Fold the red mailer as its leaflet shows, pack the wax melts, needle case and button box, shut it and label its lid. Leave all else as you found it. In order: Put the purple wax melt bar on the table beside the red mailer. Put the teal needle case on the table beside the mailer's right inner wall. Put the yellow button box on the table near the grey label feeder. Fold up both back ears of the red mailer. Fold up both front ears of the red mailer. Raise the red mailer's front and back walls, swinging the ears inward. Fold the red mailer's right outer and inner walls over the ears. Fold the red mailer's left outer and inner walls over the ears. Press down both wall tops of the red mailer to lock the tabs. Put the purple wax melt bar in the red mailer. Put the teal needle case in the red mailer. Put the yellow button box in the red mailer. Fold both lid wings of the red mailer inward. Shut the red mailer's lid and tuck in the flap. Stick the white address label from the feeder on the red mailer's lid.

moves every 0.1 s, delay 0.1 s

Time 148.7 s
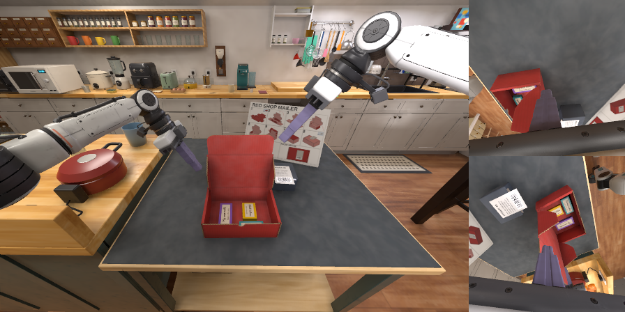C534 R535553351454587515442483421000e607518282 L469590362546589500501500600000e408539294 E500534

R489485502493517499500
R488488502493517500500e487485502
R486490502493517500500
R484494502493517500500
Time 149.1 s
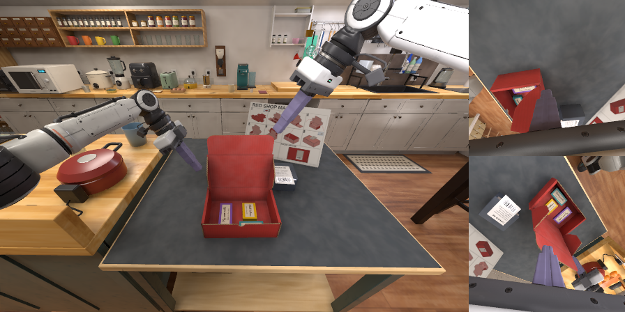C534 R530547352459589517423475441000e601511283 L469591362546589500501500600000e407539294 E500534

R482498503493517501500
R480501504492516502500
R479503504492516502500
R478505503492516502500
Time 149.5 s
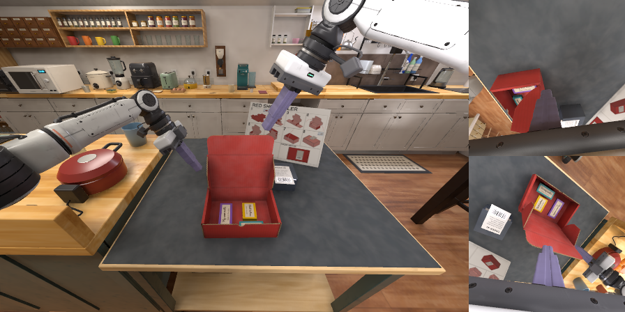C534 R522546354462591516411469466000e593508286 L469591362546589500501500600000e407539294 E500534

R478505503492516502500
R478505504492517502500e479494505
R478505504493516502500
R485502503496510501500
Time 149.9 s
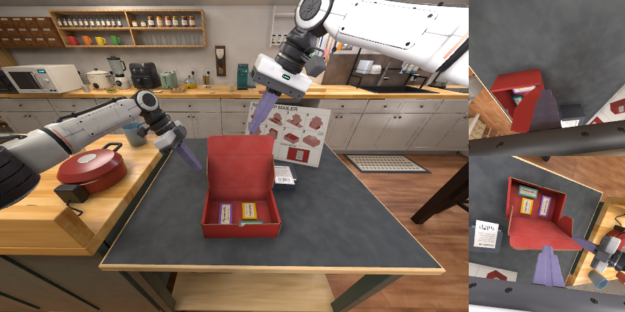C534 R512548355463592514407463494000e584506289 L469591362546589500501500600000e407539294 E500534

R495501501499504500500
hold
hold
R501504503500499501500 L500500500500499500500
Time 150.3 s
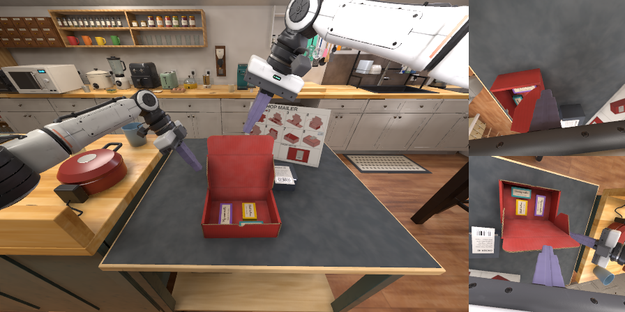C534 R509549356464592515407463501000e580505290 L469591362546589500501500600000e407539294 E500534

R501509505 L501500501
R501511506499499500500 L501500501500499500500
R501511504 L501500500500499500500
R500507496500499500500
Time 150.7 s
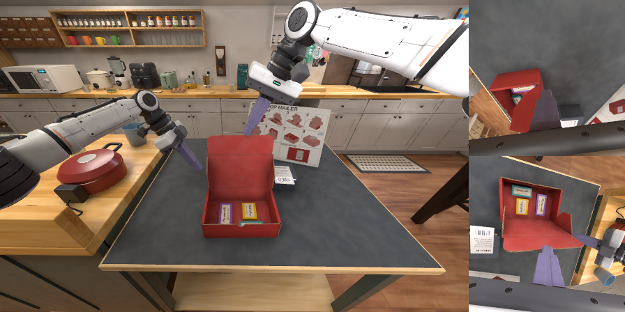C534 R510552358463592513407462500000e580507291 L469591362546589500500500600000e407539294 E500534

R500505488501499500500
R500507484
R500510482 L502501501e500496499
R500514478 L511501502
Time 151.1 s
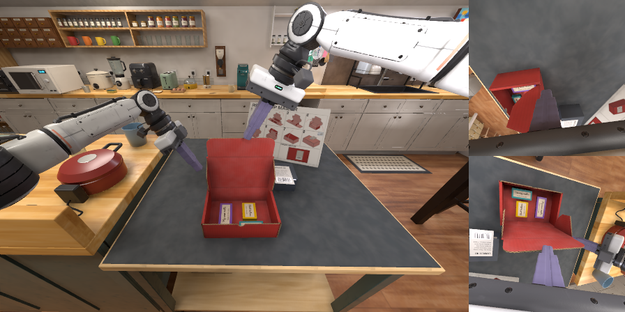C534 R510553353462591515408462499000e585508290 L469591362547589500499500600000e407539294 E500534

R500520475499500499500e519499491 L521501504
R500526474499500499500 L530501503
R500532473 L536502501
R500538475499500499500 L539502498
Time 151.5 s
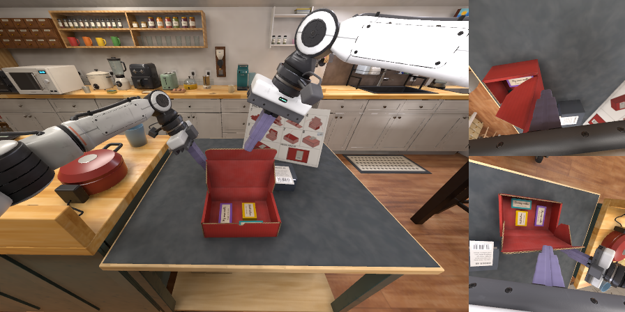C534 R510558342462591516408462499000e593506286 L480591363546589500499500600000e412538297 E500534

R500535478 L541500494
R500533478501500499500 L544499489e518497505
R500533481502501499500 L544501486e517497504
R500532485502501500500e508505497 L533504482e506500501
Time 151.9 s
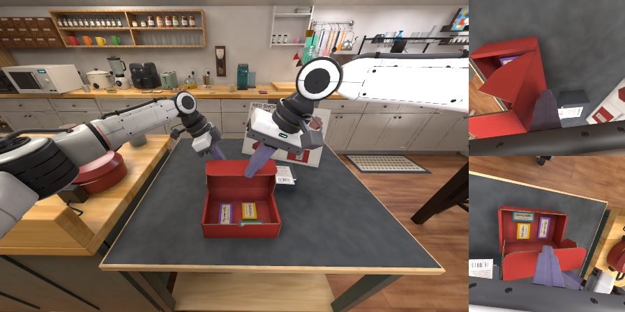C534 R510573332463591518407463499000e600510283 L499591359546589500499500600000e421538299 E500534

R500530487502501500500e506503498 L520506480e496502499
R500528486502501500500 L510506482
R499526486503501500500 L506508483
R499524489504501500500 L503510486
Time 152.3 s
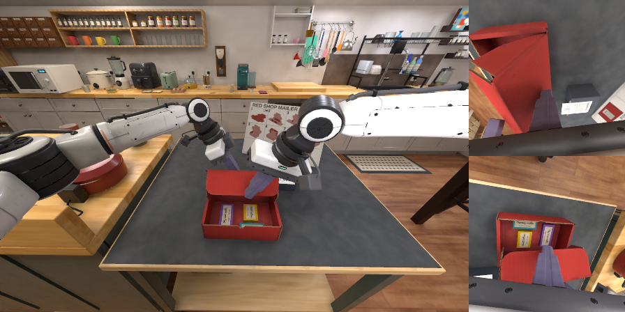C534 R510585325463590522407463500000e603512282 L507593351546589502499499600000e422538299 E500534

R500522492503501500500 L503511487
R500520494503501500500 L503511488
R500518495503501500500e498501502 L503511490
R499510498502501500500
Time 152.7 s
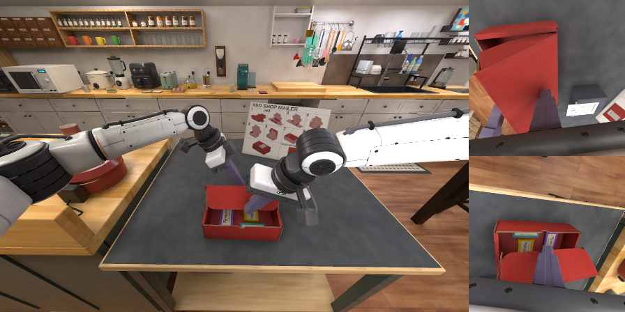C534 R510595321464589526407463499000e604514282 L507596347546589502499499600000e418540298 E500534

R499502501 L501506497
hold
L501503499
R501500502
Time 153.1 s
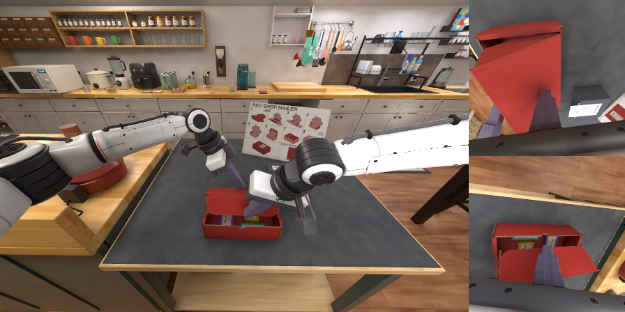C534 R510597320464589527407463499000e603514283 L508597346546589501499499600000e418540298 E500534

R501502500501503500500 L503503496499502500500
R501504497501505500500 L505504493500504500500
R501506497501503500500 L504505493500504500500
R500507499502502500500 L501506494
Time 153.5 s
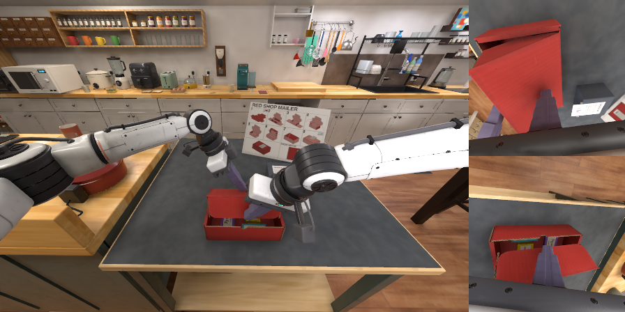C534 R510598318465589529407463503000e603514283 L509597344546589500502499600000e418541298 E500534

R500508499502501500500 L500507495
R500508500502501500500 L500507495
R501507501 L501507495
R501505501 L501508495
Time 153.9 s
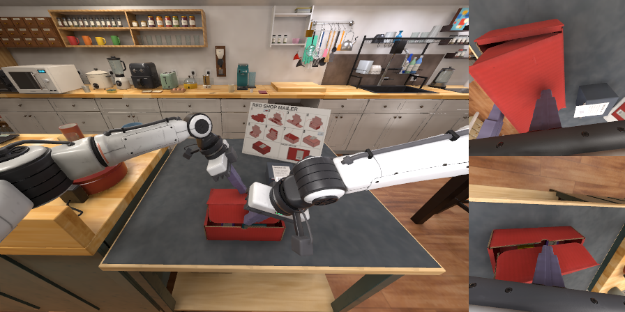C534 R510602317465588532407462504000e603515284 L509599343546589500503499600000e418542298 E500534

R500504501 L500509495
R502502500 L500509494
R510496496 L500510494
R520490493e519493483 L500511493
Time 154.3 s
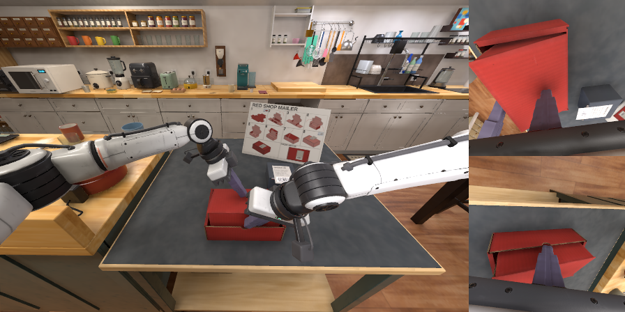C534 R511604316465588532407462504000e603517284 L509602341547588500503499600000e417543297 E500534

R527485497 L500512493
R530483502 L499513495499500500500
R531484506 L499513496e498504499
R531484506 L499513496e498502499
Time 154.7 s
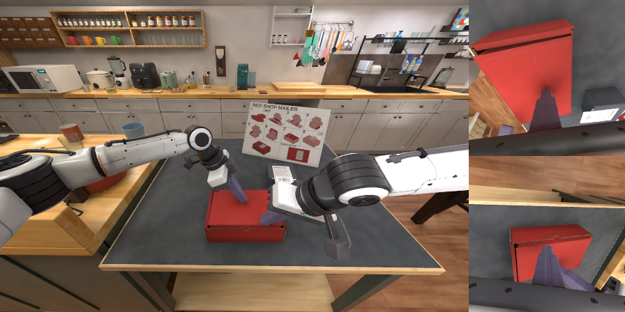C534 R523597315465588533408462504000e614515274 L509606339547588499503499600000e416545297 E500534

R534481504 L499509497
R534480501
R521488500
R507497500
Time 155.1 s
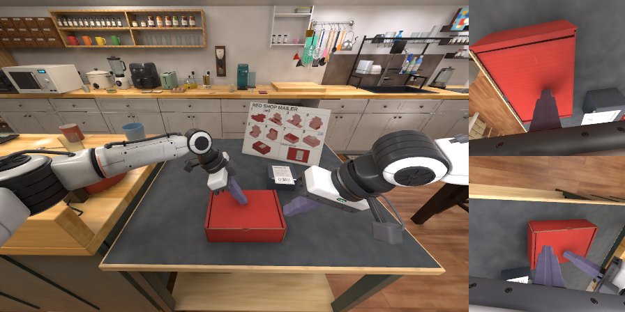C534 R537589316465588533408462503000e625518261 L509608339547588500503499600000e415545297 E500534

L498506498
hold
R501500502502499498536 L498502498
R506504512511493491500 L495482500
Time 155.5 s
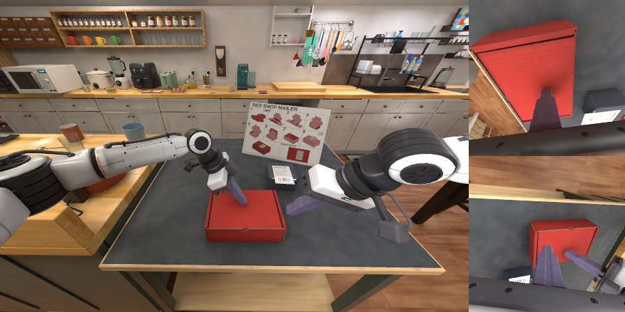C534 R538589316466588533407463503000e626518259 L509608339547588500503499600000e415545297 E500534

R512509522520487484500 L488461505499499501500
R515509526524485481500e496498506 L471462515500497502500
R515508526525485480500e498505507 L456477523500496503500
R513507526525484480500e501517507 L449485527499496503500
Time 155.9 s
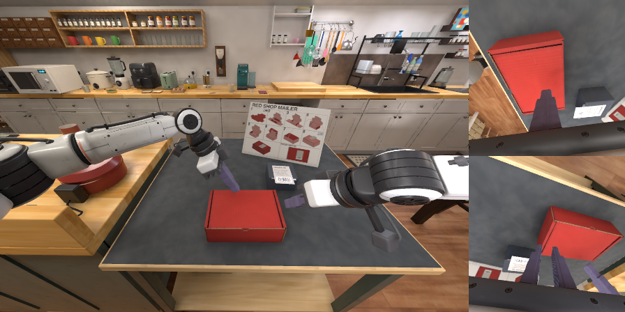C534 R543592326478582553403489477032e625517261 L500595343545589501500499600000e412540296 E500534

R513507525524483480500e504524504 L447487527499496503500
R513507524523483479500e505525502 L448487526500496503500
R512506523522483478500e505527500 L452488525500496503500
R511506523520482477500e506525497 L471493515
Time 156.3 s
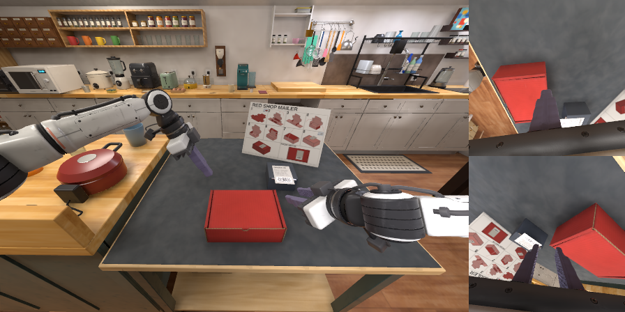C534 R548595336485564575416531456036e626526263 L477589355541591502494500600000e405536293 E500534

R511506522519482476500e504523496 L491498505
R510506520518482475500e506519494
R510506520517482475500e505516493
R509505519517482475500e505515493
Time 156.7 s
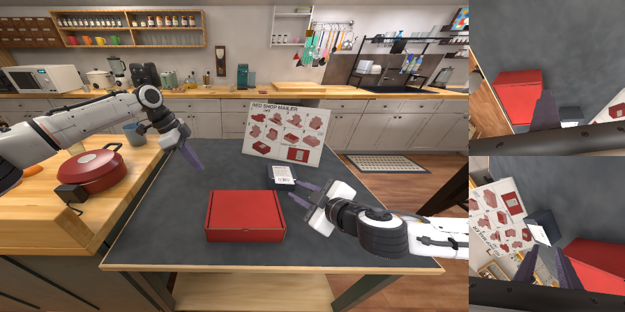C534 R553598346483547586449571451036e628537261 L472588357540591503492500600000e405535292 E500534

R509508518516483475500e504515493 Le500500500
R507517516514485478500
R506525513512488482500
R503518507507493490500
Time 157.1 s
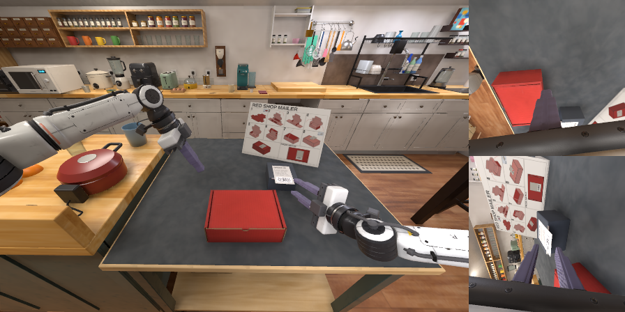C534 R557604354476535591490592462036e630543259 L472588357540591503492500600000e405535292 E500534

R500506502502497497500
hold
hold
R497500509
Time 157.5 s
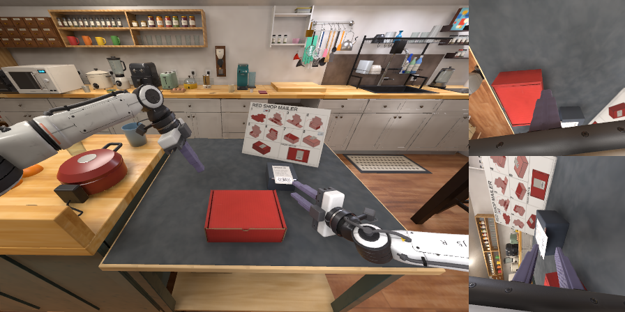C534 R557608355474532591498594466036e629546260 L472588357540591503493500600000e405535292 E500534

R494501519
R493502521 L500500500
R495502519
R496501515
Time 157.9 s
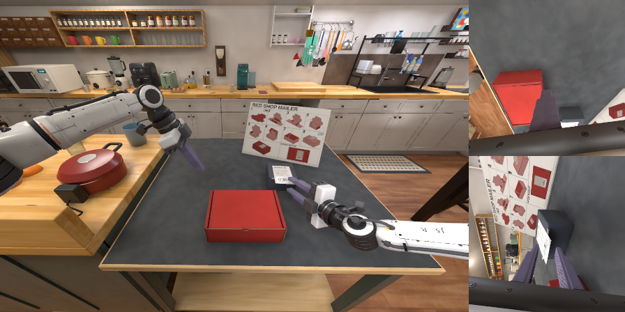C534 R555608362473532591497594466036e626546265 L472588357540592503493500600000e405535292 E500534

R496501511
R498500506e496497506
hold
hold
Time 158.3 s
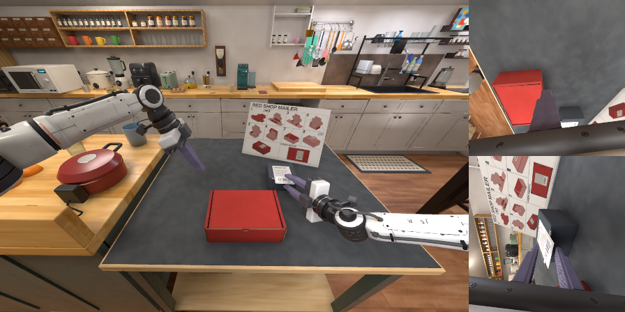C534 R553609366473533591497594466036e623546269 L472588357540591503493500600000e405535292 E500534

R501501500500500500464
hold
R500500500
hold
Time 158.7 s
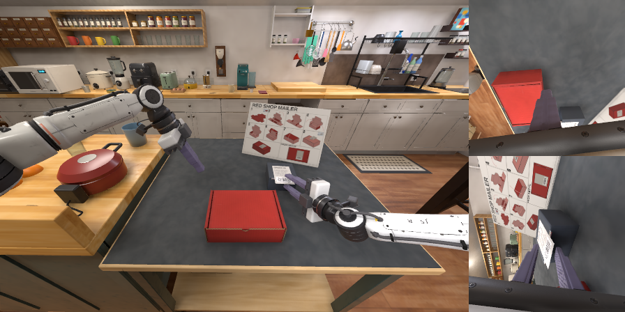C534 R554609366473532591497594466036e623546269 L472588357540591503493500600000e405535292 E500534

hold
hold
hold
hold
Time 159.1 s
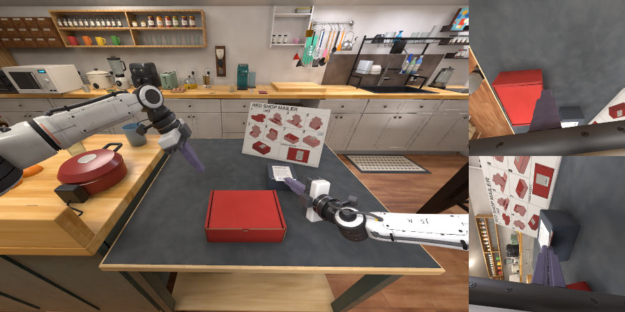C534 R554608367474532591497594466000e623546269 L472588357540591503492500600000e405535292 E500534

R500495499
R500486499
R500477496
R499471494
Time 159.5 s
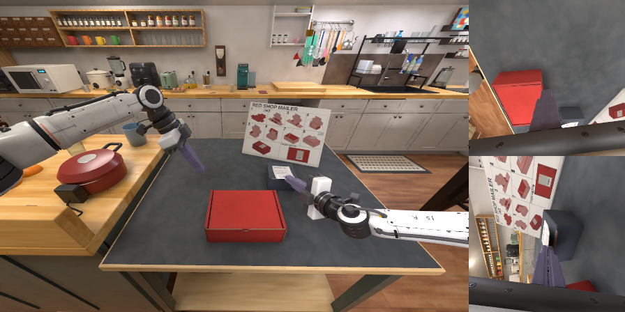C534 R554604366474532591497594466000e624544268 L472588357540591503492500600000e405535292 E500534

R499467494e506481491 Le500501500
R499468494e506482490
R500480496e504489493
hold
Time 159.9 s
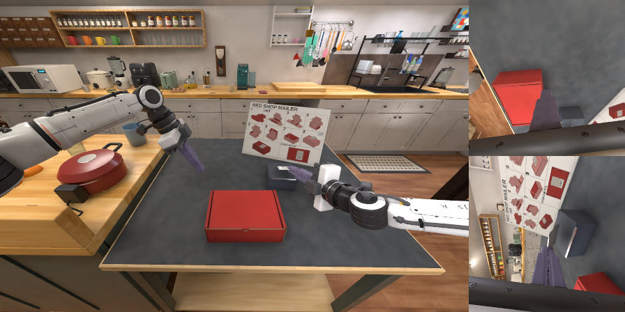C534 R553590363473532591497594466000e627537264 L472588357540591503493500600000e405535292 E500534

hold
hold
R476500491500498500500
R452500482500495500500
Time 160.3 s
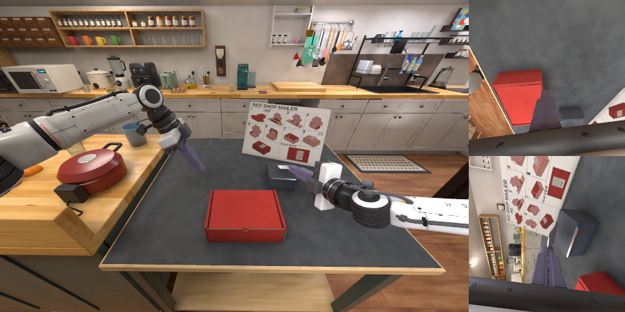C534 R552590363473532591498594466000e627536263 L472587357540591503492500600000e405535292 E500534

R444501479500495500500e478500530
R445501480500495500500e474498532
R446501479500495500500e470501532
R446501479500495500500e467505531
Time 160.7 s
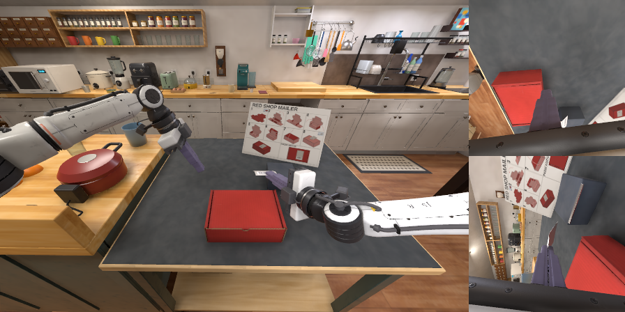C534 R528590354466533588500594466000e618536275 L472588357540592503493500600000e405535292 E500534

R445501479500494500500e463504530
R449500481500495501500
R469500488500497501500
hold
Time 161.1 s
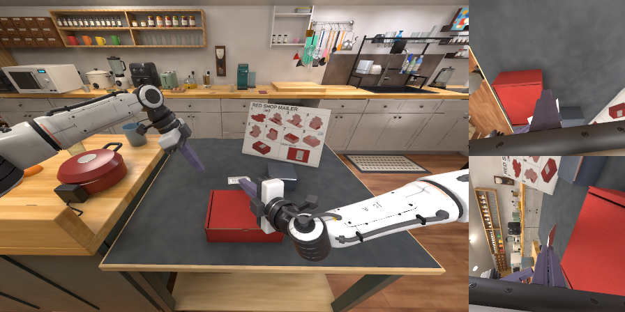C534 R505590345460532586502594466000e603538289 L472588357540592503493500600000e405535292 E500534

hold
R501500500
B499500499
B490500493
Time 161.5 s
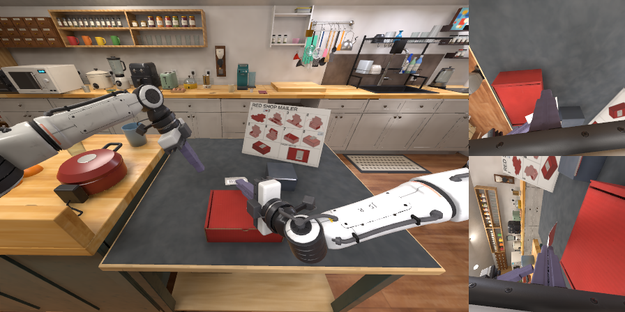C534 R505590345459532585502594466000e601538290 L472587357540591503493500600000e405535292 E500534

R500500500 B476500483
B464501474
R501498497 B461501472
B470501479
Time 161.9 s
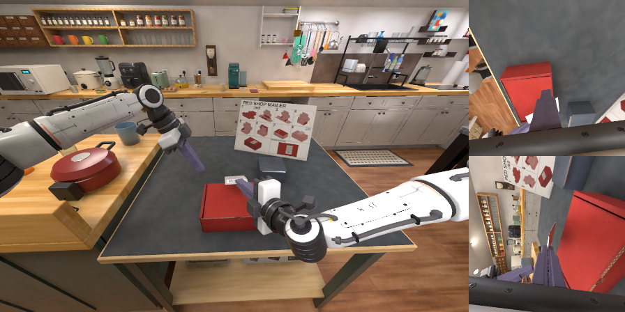C534 R505590345459532585502594466000e600538293 L472587357540591503493500600000e404535294 E500534

R499501501 B486500490
hold
hold
hold
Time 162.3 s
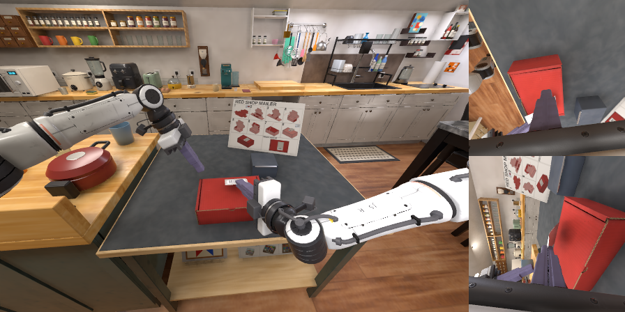C534 R505590345459532585502594466000e601538289 L472588357540592503492500600000e405535292 E500534

hold
hold
hold
R501500499 L520505503
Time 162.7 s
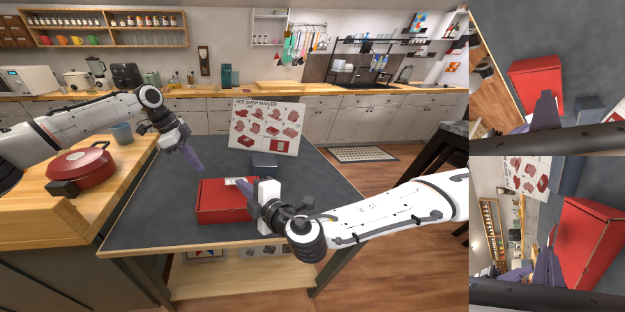C534 R505590345459532585502594466000e601538290 L472588357540591503492500600000e405535292 E500534

R502500497 L539510506
L547513508
R501501500 L543512507
L525507504
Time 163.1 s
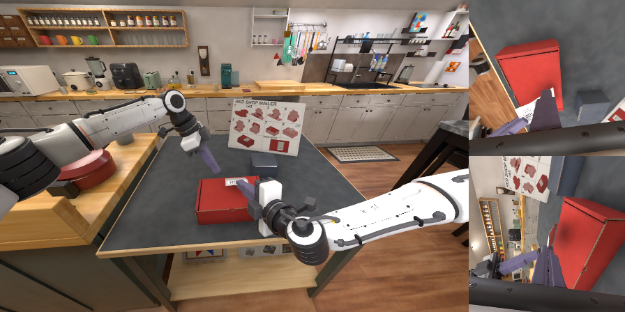C534 R505590344459532585502594466000e601539289 L488592360540592502493501600000e415537297 E500534

L507501502501500499500
hold
hold
R500513497 L516500502e514496504
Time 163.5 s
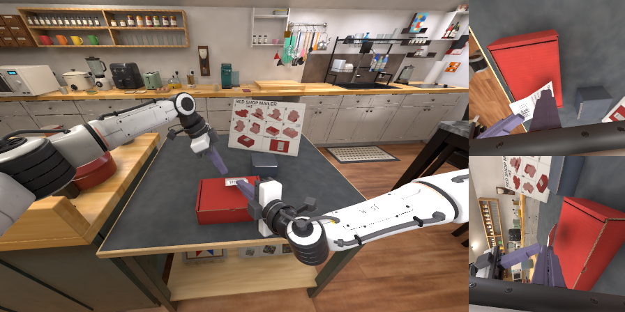C534 R505590344459532585502594466000e602539289 L492593360541591503493500600000e420538298 E500534

R500526495 L530501504e525496505
R500527495 L530508503
R499522495 L521516502
R500518496 L510522502
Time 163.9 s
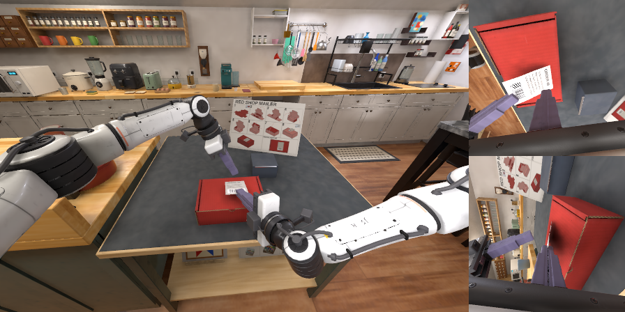C534 R505600342459532585502594466000e600545290 L503596361541591503493500600000e428538300 E500534

R500514497 L502524501
L500521500
R500502499 L499518500
L500515500
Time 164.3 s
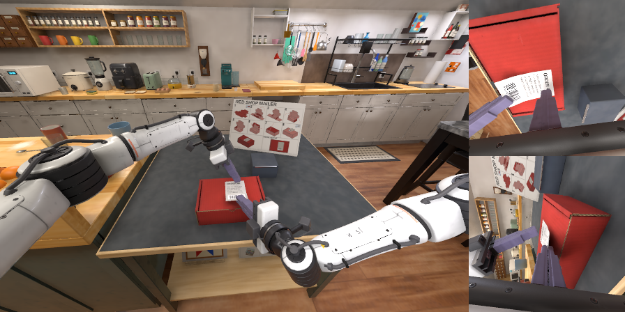C534 R505605341459532585502594466000e599550290 L505605362541591503493500600000e431543300 E500534

L500514500
R500500500 L500508500
L500508500
hold
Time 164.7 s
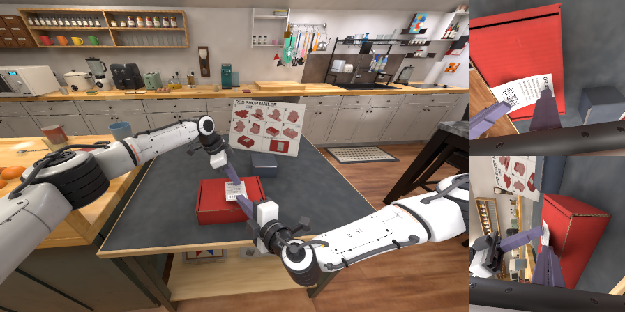C534 R505605341459532586502594466000e599550290 L505608362541591503493500600000e431546301 E500534

hold
R500500500500500500514
R500499500
R500498500
